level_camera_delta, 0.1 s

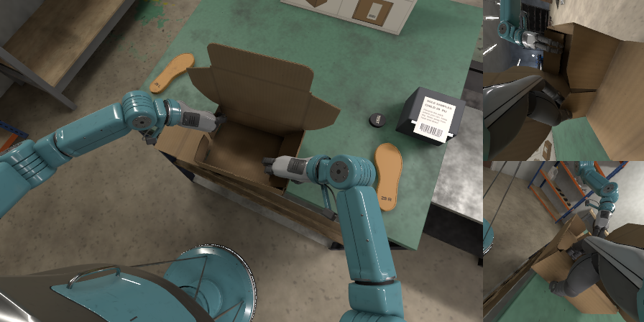R 57 673 193, -4 99 14, -93 -9 36, 53, tips 16 19 124, 22 84 125, 4 90 125. L -128 647 361, 27 77 57, -93 5 37, 0, tips 15 -40 124, 22 -51 126, 5 -52 125. Base. Camera 707, -8 94 33, 100 8 0

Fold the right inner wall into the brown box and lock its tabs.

R502502501501500501498t500501500i499499500m500499500 L499509500499500502500t505466483i497523487m499511494 B500500500
